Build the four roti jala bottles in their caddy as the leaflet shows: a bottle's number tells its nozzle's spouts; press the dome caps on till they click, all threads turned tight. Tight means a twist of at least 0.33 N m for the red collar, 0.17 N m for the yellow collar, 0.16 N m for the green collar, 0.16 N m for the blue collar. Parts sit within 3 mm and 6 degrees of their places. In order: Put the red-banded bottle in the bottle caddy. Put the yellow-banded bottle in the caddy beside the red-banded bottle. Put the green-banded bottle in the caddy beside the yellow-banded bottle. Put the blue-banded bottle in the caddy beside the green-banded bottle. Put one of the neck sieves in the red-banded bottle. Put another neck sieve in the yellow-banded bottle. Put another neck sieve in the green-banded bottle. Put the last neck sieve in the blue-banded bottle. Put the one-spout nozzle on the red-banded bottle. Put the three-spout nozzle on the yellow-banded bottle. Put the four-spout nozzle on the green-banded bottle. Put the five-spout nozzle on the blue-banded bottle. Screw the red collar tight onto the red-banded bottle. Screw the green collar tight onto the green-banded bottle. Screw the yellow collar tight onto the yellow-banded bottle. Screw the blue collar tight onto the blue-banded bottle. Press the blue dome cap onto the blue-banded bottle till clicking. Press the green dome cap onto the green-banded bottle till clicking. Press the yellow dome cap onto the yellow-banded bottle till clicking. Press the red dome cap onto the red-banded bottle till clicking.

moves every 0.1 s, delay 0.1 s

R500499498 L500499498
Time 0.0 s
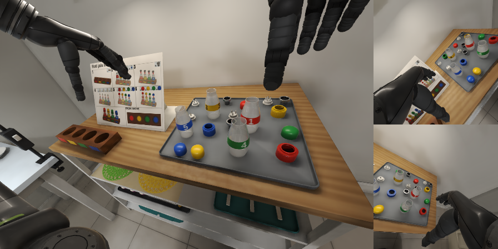C538 R526515293500600500561500579096t515488623i521606624m504606625r487607622l472604602e568491223 L445520327500600500439500421096t515512623i521394624m504394625r487393622l472396602e379524281

R505499495
R513499490
R525499482 L501498499
R535499475
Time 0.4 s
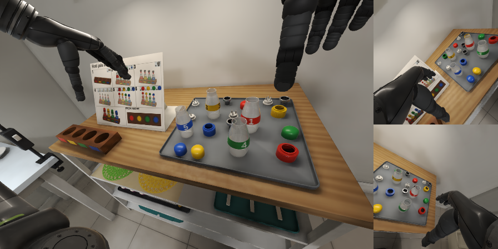C538 R529515291500600500561500579096t515488623i521606624m504606625r487607622l472604602e570491222 L445520327500600500439500421096t515512623i521394624m504394625r487393622l472396602e379524281

R543499471
R546499469e536509468
R547499468e534510465
R546498468e532512464
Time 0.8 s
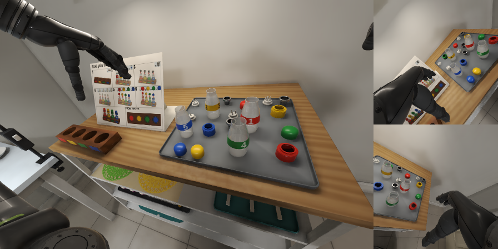C538 R545515281500600500561500579096t515488623i521606624m504606625r487607622l472604602e583494212 L445520327500600500439500421096t515512623i521394624m504394625r487393622l472396602e379524281

R546498468e530514466
R546499468e529516465
R545499469
R544499470
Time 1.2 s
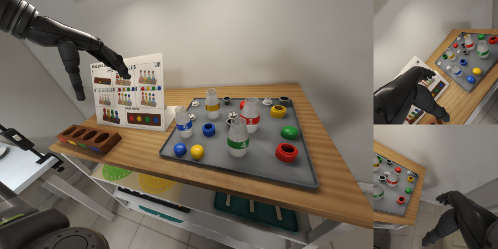C538 R563515270500600500561500579096t515488623i521606624m504606625r487607622l472604602e595499199 L445520328500600500439500421096t515512623i521394624m504394625r487393622l472396602e379524282

R537499475
R527499481
R516499488
hold
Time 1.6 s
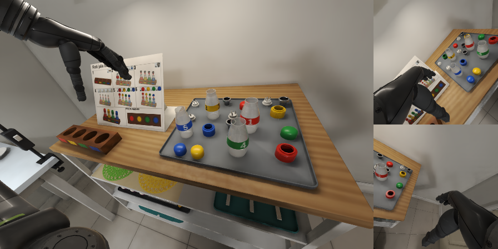C538 R576515261500600500561500579096t515488623i521606624m504606625r487607622l472604602e602506189 L445521328500600500439500421096t515512623i521394624m504394625r487393622l472396602e379524282

hold
hold
hold
hold
R500499497
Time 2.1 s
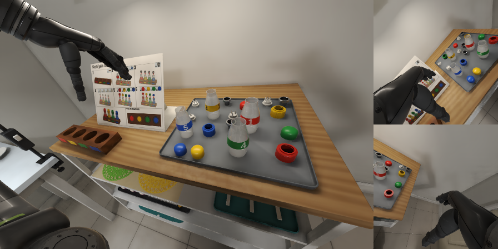C538 R577515261500600500561500579096t515488623i521606624m504606625r487607622l472604602e603507187 L445521328500600500439500421096t515512623i521394624m504394625r487393622l472396602e379524282

R500498497
hold
hold
hold
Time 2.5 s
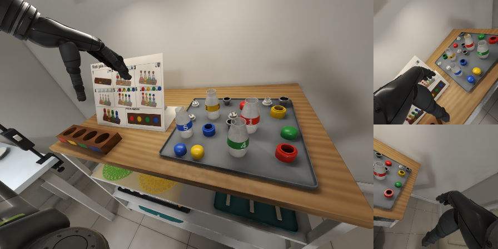C538 R577515260500600500561500579096t515488623i521606624m504606625r487607622l472604602e603507187 L445521328500600500439500421096t515512623i521394624m504394625r487393622l472396602e379524282

B502500499
B511501492
B524502482
R503501501 B534502474
B534502475
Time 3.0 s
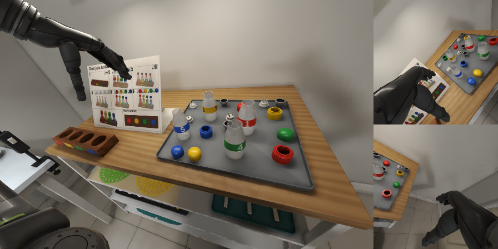C537 R577514260500600500561500579096t515488623i521606624m504606625r487607622l472604602e604507189 L445520328501600501439501421096t515512623i521394624m504394625r487393622l472396602e380525284

B522502484
hold
hold
hold
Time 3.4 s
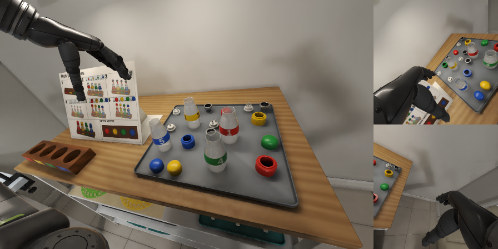C538 R576515260499600499561501579096t515488623i521606624m504606625r487607622l472604602e602506185 L445520327499600499439499421096t515512623i521394624m504394625r487393622l472396602e377524279

hold
hold
hold
hold
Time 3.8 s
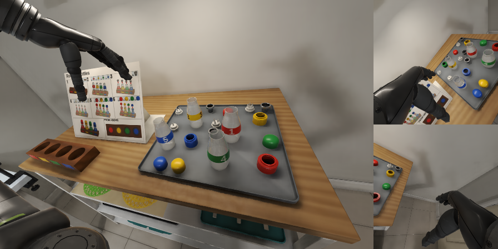C538 R577515260500600500561500579096t515488623i521606624m504606625r487607622l472604602e604507187 L445521328500600500439500421096t515512623i521394624m504394625r487393622l472396602e379524282

hold
hold
hold
hold
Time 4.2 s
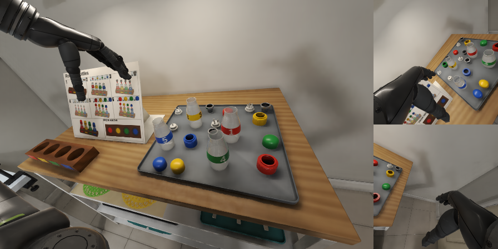C538 R577515260500600500561500579096t515488623i521606624m504606625r487607622l472604602e603507187 L445520328500600500439500421096t515512623i521394624m504394625r487393622l472396602e379524282

R500498498
R499495497e502501505 L500499498
R499491497e502500508 L500499498
R499489498e502498509 Le496497502
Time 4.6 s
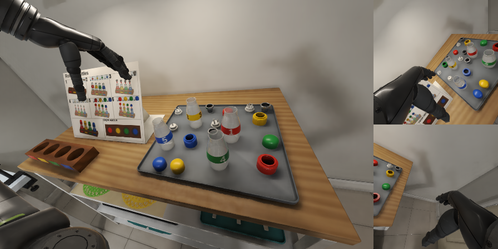C538 R577514260500600500561500579096t515488623i521606624m504606625r487607622l472604602e604507188 L445521328500600500439500421096t515512623i521394624m504394625r487393622l472396602e379524282

R499487498e501495507 Le496497502
R499485498501500500500e500492505 L501500499e495496503
R500483498e499490504 Le494496503
R500481498e498487503 Le494496504
